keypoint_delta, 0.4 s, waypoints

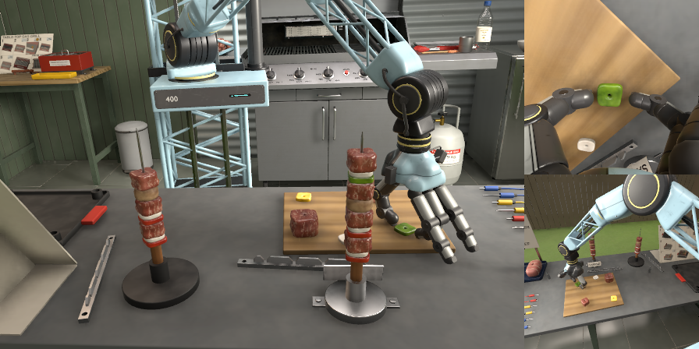R 273 459 785, 1 100 1, 53 0 -85, 47, tips 0 -37 158, 30 125 157, 0 34 160, -30 122 159. Base. Camera 1278, -2 38 92, 100 5 0

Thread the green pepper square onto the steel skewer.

R500500501504499493496499505t500504500m500495500r500502498 B500500500
